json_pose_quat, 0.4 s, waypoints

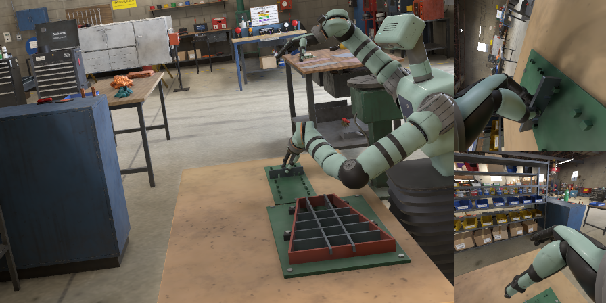R 503 -44 431, 54 51 -67, 75 -66 10, 81, tips 13 -10 103, 18 89 104, 3 90 105. L 553 -67 28, 44 -3 -90, -8 99 -7, 1, tips 13 -31 104, 18 -44 106, 3 -45 104. Base. Camera 587 1933 646, 8 -96 -25, -99 -5 -13
{"right": {"position": [0.503, -0.044, 0.431], "rotation": [0.123, -0.824, -0.395, -0.387], "gripper": 0.081, "thumb": [0.013, -0.010, 0.103], "index": [0.018, 0.089, 0.104], "middle": [0.003, 0.090, 0.105]}, "left": {"position": [0.553, -0.067, 0.028], "rotation": [0.225, -0.047, 0.973, -0.026], "gripper": 0.001, "thumb": [0.013, -0.031, 0.104], "index": [0.018, -0.044, 0.106], "middle": [0.003, -0.045, 0.104]}, "base": [0.000, 0.000, 0.000]}

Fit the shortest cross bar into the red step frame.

{"right": {"rotation": [0.123, -0.823, -0.396, -0.388]}, "left": {"position": [0.553, -0.066, 0.058], "rotation": [0.226, -0.046, 0.973, -0.026], "gripper": 0.000, "thumb": [0.015, -0.049, 0.097], "index": [0.017, -0.032, 0.101], "middle": [0.003, -0.042, 0.103]}, "base": [0.000, 0.000, 0.001]}
